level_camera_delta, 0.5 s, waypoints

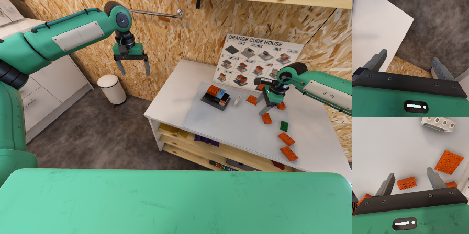R 459 495 410, 0 100 1, 19 -1 98, 78. L -192 340 496, 0 100 0, -100 0 1, 110. Base. Camera 575, 0 82 57, 100 0 0

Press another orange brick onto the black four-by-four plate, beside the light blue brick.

R559526465500486500500 L500500500500500500500 B500500500
